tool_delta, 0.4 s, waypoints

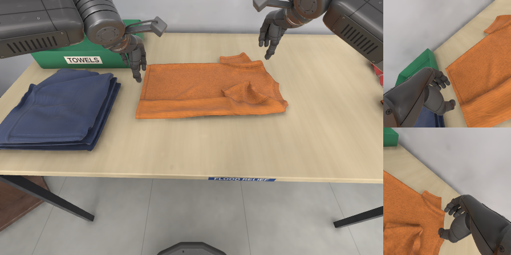R 223 309 531, 0 100 9, -1 -9 100, 44, tips 15 18 125, 21 76 125, 4 76 125, -13 76 122, -28 79 109. L -151 343 462, 0 100 0, 1 0 -100, 39, tips 15 -20 124, 21 -74 125, 4 -74 125, -13 -74 122, -28 -76 109. Base. Head 0 43. Camera 446, 0 80 60, 100 0 0

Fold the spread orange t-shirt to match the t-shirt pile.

R500504505501500500499t500500500i500500500m500500500r500499500l500500500 L500496503500500500501t500500500i500501500m500501500r500501500l500500500 B584497503
